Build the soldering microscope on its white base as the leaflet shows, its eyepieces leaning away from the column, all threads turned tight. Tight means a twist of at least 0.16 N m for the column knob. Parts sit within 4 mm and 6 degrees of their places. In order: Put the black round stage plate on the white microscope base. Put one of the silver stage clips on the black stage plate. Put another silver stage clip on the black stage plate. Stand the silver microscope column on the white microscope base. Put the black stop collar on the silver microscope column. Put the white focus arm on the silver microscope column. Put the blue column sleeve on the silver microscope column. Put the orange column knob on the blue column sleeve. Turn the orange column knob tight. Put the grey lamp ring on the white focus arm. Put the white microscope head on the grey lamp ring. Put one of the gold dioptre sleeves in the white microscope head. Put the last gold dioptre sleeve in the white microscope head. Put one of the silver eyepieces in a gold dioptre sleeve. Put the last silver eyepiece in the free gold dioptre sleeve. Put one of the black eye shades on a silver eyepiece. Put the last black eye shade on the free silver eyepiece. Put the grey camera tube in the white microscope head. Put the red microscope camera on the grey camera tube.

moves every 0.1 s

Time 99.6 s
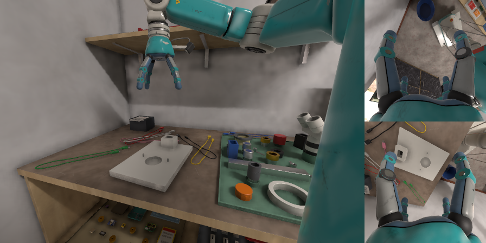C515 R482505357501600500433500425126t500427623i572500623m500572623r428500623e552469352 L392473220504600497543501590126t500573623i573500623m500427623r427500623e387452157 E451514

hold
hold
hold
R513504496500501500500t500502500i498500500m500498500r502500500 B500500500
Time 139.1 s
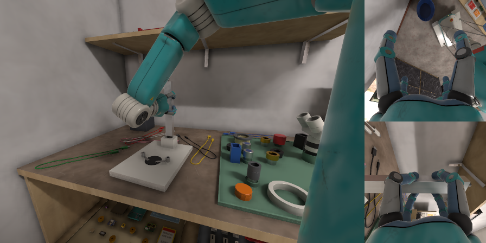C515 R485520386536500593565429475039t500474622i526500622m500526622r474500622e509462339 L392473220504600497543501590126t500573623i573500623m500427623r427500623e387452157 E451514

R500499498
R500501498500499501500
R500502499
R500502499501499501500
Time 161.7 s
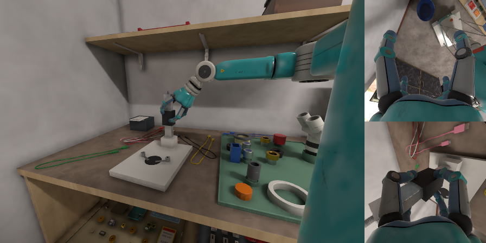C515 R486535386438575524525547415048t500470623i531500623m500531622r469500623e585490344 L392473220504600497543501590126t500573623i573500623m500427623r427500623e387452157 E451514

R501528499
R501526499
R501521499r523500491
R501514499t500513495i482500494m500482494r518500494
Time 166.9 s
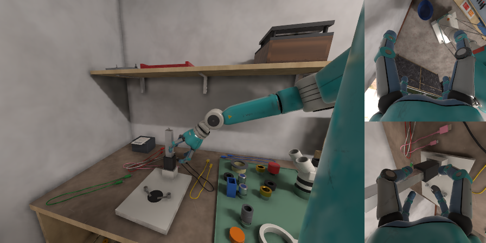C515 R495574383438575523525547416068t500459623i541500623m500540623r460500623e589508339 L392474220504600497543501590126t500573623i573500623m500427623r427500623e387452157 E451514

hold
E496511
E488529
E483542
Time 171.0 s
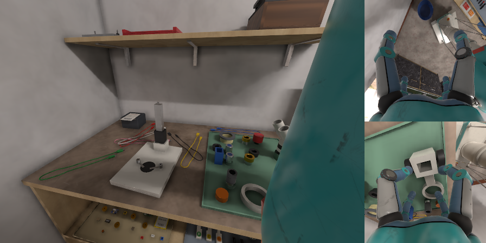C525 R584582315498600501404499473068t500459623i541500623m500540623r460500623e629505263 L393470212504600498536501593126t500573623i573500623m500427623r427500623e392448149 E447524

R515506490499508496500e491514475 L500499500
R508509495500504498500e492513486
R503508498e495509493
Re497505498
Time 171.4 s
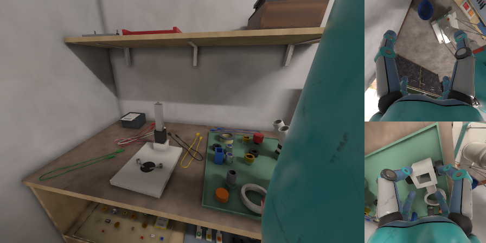C525 R588585313501600501402501479068t500459623i541500623m500540623r460500623e625510255 L393470212504600498536501593126t500573623i573500623m500427623r427500623e392448149 E447524

hold
hold
hold
hold
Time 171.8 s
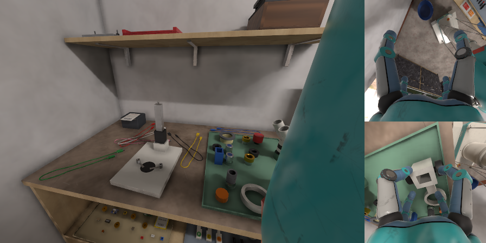C525 R587585313501600501402501479068t500459623i541500623m500540623r460500623e625510255 L393470212504600498536501593126t500573623i573500623m500427623r427500623e392448149 E447524

hold
R500499501
hold
R500499501
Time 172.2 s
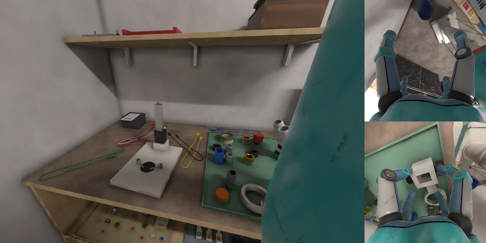C525 R587585313501600501402501478068t500459623i541500623m500540623r460500623e625510255 L393470212504600498536501593126t500573623i573500623m500427623r427500623e392448149 E447524

hold
hold
R502505500499500500500e494511497
R503511500498500499500e490519494
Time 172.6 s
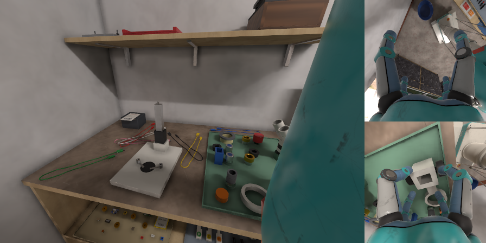C525 R588587313501600500402501479068t500459623i541500623m500540623r460500623e624512255 L393470212504600498536501593126t500573623i573500623m500427623r427500623e392448149 E447524

R502513500
R501510500t500504500i496500500m500496500r504500500
R500506500t500505500i495500500r505500500
Rt500505500i495500500m500495500r505500500
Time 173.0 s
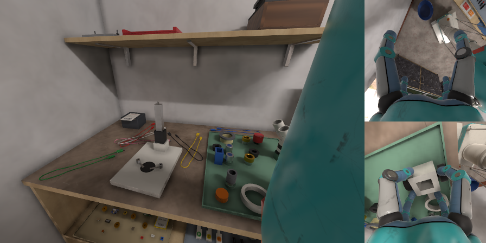C525 R588591313502600499402501478061t500463623i538500623m500537623r463500623e622517254 L393470212504600498536501593126t500573623i573500623m500427623r427500623e392448149 E447524

Rt500505500i495500500m500496500r505500500
Rt500505500i495500500m500496500r502500500
Rt500505500i495500500m500496500r500500499
Rt500501500i498500500m500496500r500500499
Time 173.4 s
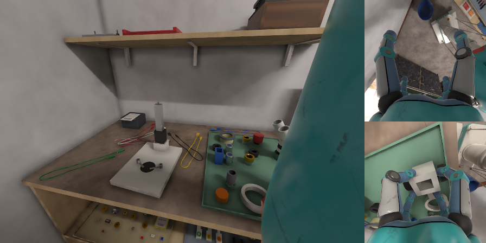C525 R588591313502600499402501478053t500467623i536500623m500533623r463500623e622517254 L393470212504600498536501593126t500573623i573500623m500427623r427500623e392448149 E447524

Ri500500499m500496501
Rt500507498i491500498m500493498r509500499
Rt500518494i475500492m500478492r524500493
Rt500528488i462500483m500465482r537500484
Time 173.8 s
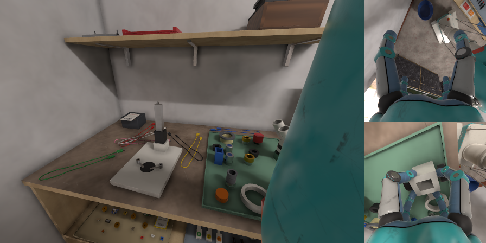C525 R588591313502600499402501479049t500469623i534500623m500531623r466500623e622517254 L393470212504600498536501593126t500573623i573500623m500427623r427500623e392448149 E447524

Rt500529486i459500479m500463479r539500481
R500497500i462500480
R501487501
R502475504500498500500e502496498
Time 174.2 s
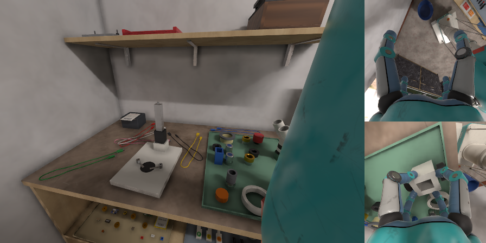C525 R588589314502600499402502479046t500471622i533500623m500530623r467500622e622516254 L393470212504600497536501593126t500573623i573500623m500427623r427500623e392448149 E447524

R503464513500494500500t500526487i462500480e498505501
R503456523500489501500e496513510
R496454532500486501500e500511528
R486456537500483501500
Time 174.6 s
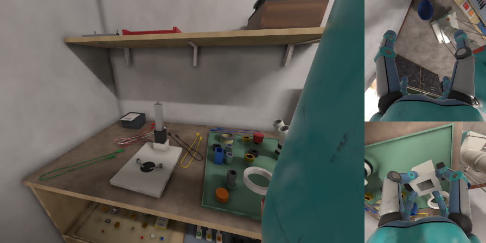C525 R587570325501600499407501462046t500471622i533500622m500530623r468500622e622519260 L393469212504600498536501593126t500573623i573500623m500427623r427500623e392448149 E447524

R473462538500481501500e509491562
R462469537500481501500e503491568
R454475535500481501500e495490571
R450480533500480501500e490480573
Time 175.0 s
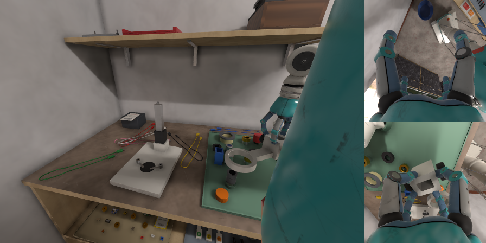C525 R570558341501600499422500437046t500471622i533500622m500530623r468500622e623516289 L393469212504600498536501593126t500573623i573500623m500427623r427500623e392448149 E447524

R449482530499480501500e486470572
R448481528499481501500e478474567
R446479527500482502500m500463478e469482561
R446478526500483502500e463485555
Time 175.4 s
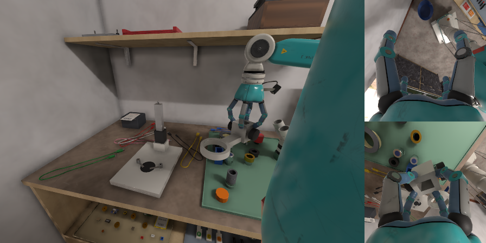C525 R547551354501600498443499418046t500472622i533500622m500530623r468500622e613505318 L393469212504600498536501593126t500573623i573500623m500427623r427500623e392448149 E447524

R446477525500484501500e459485550
R447477524500484501500e456484545
R448478522500485502500e458476539
R451479520500487502500e459481532
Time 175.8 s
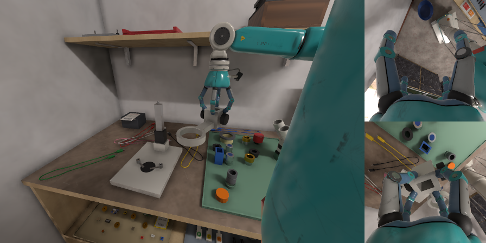C525 R525543364501600498463499407046t500472622i533500622m500530623r468500622e595497339 L393470212504600498536501593126t500573623i573500623m500427623r427500623e392448148 E447524

R452477520500487502500
R449477520500485502500
R446476521500483502500e444500522
R445476521500483502500e445488519
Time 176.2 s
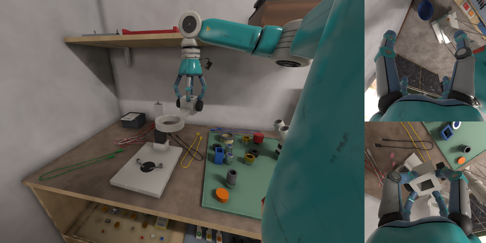C525 R503534373501600498486498401046t500472622i533500622m500530623r468500622e572496349 L393469212504600497536501593126t500573623i573500623m500427623r427500623e392448148 E447524

R446475521500483502500e446480515
R448475520500484502500t500525488i463501480m501463478r536501481e445483510
R454477518501486502500e448485506
R461481514501488502500e457486502
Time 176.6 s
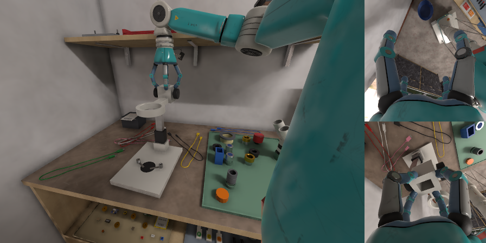C525 R482526382500600498508498400046t500472622i533500622m500530623r468500622e549489354 L393470212504600497536501593126t500573623i573500623m500427623r427500623e393448148 E447524

R471487511500491501500i463501481m501463478r536501481e467489499
R481494507500494501500
R490502503500496501500i463501481m501463478r536501481
R497509500i463501481m501463478r536501481
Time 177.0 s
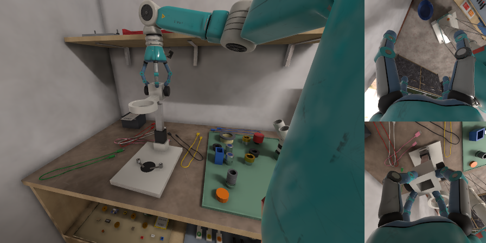C525 R474526385500600498517498401046t500471622i533500622m500530623r468500622e538486354 L393469212504600497536501593126t500573623i573500623m500427623r427500623e393448149 E447524

R501509499500500501500i463501481m501463478r536501481
Ri463501481m501463478r536501481
Ri463501481m501463478r536501481
Ri463502481m501463478r536502481
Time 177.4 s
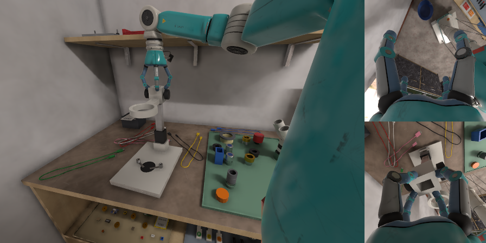C525 R474529385499600498517498401046t500471622i533500622m500530623r468500622e538488354 L393469212504600497536501593126t500573623i573500623m500427623r427500623e393448149 E447524

Ri463502481m501463478r536502481
Ri463502481m501463477r536502481
Ri463502481m501463477r536502481
R502496498499500500500t500524488i463502481m501463477r536502481
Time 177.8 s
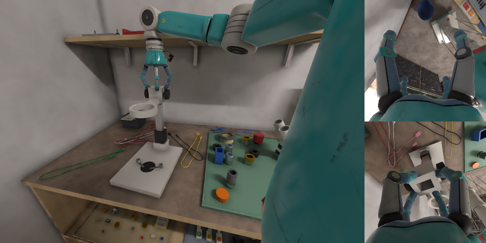C525 R474529385499600498517498401046t500471622i533500622m500530622r468500622e538488354 L393469212504600497536501593126t500573623i573500623m500427623r427500623e393448149 E447524

Ri463502481m501463477r536502481
Ri463502481m501463477r536502481
Ri463502481m501463478r536502481
Ri463502481m501463478r536502481
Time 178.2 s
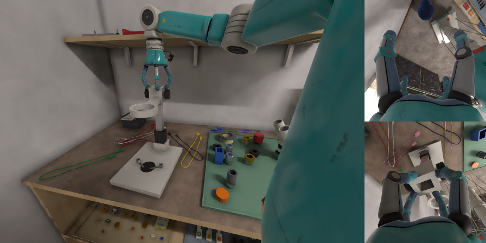C525 R474529385499600498517498401046t500471622i533500622m500530622r468500622e538488354 L393469212504600497536501593126t500573623i573500623m500427623r427500623e393448149 E447524

R501497499499501500500i463502481m502463477r536502481
R501498498499503500500i463502481m502463477r536502481
R501500497499505500500t500524489i463502481m502463477r536502481
R501502498499504500500i463502481m502463477r536502481
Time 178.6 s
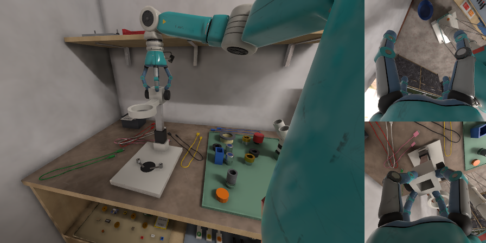C525 R474529384499600497513497401046t500471622i533500622m500530622r468500622e538488354 L393469212504600497536501593126t500573623i573500623m500427623r427500623e393448149 E447524

R501502499499502500500i463502481m502463477r536502481
R501502499499501500500i463502481m502463477r536502481
R501502499i463502481m502463477r536502481
R501502499i463502481m502463477r536502481
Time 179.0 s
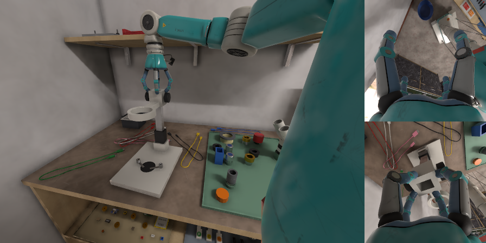C525 R474532384500600496510496401046t500471622i533500622m500530622r468500622e538489354 L393469212504600497536501593126t500573623i573500623m500427623r427500623e393448149 E447524

R501501499i463502481m502463477r536502481
Ri463502481m502463477r536502481
Ri463503481m502463477r536503481
R501497498i463503481m502463477r536503481
